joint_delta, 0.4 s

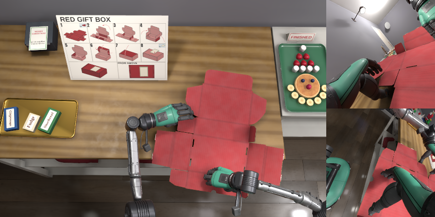R joints 54 34 -60 123 59 -87 5, 362 -19 875, -9 -24 -97, 36 90 -26, 96, tips 15 -12 123, 21 105 125, 4 106 125, -12 107 122, -27 102 103. L joints 53 16 -11 48 97 -80 -85, 630 114 900, 16 -66 -74, -16 72 -67, 56, tips 15 -11 125, 21 -82 125, 4 -82 125, -13 -83 121, -27 -85 109. Torso joints 242. Base. Camera 268 220 2164, 31 -2 -95, -4 -100 0

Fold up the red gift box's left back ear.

R520501531487536494477500t500501500i500501500m500500501r500500500l499502498 L486489496527494516514499t500500500i500501500m500500500r501499500l500500500 B500500500
